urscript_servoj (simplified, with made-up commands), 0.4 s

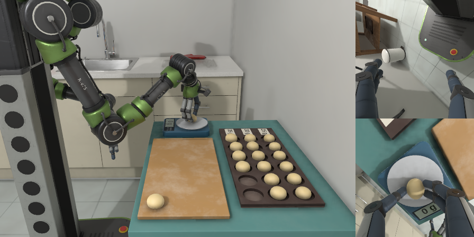R joints -29 15 111 17 -89 159, 501 47 913, 0 0 -100, -57 -82 0, 30, tips 0 -24 145, 12 24 146, -12 24 146. L joints -5 -52 126 0 -74 -71, 147 130 713, 16 -63 -76, -19 74 -65, 126, tips 0 75 145, 12 -74 147, -12 -74 147. Torso joints 577. Base. Camera 383 -1051 1351, 5 93 -38, 100 -6 -2
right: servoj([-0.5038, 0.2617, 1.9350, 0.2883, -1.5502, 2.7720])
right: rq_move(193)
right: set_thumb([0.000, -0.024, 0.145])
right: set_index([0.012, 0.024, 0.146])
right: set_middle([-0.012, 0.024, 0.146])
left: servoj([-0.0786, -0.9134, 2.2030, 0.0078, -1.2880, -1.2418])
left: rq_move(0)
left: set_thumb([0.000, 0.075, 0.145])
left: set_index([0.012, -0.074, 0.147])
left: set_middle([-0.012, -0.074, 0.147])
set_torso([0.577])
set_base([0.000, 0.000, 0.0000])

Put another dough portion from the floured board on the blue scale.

right: servoj([-0.5031, 0.2550, 1.9367, 0.2904, -1.5421, 2.7700])
right: rq_move(223)
right: set_thumb([0.000, -0.017, 0.143])
right: set_index([0.012, 0.017, 0.145])
right: set_middle([-0.012, 0.019, 0.145])
set_base([0.000, 0.000, 0.0002])
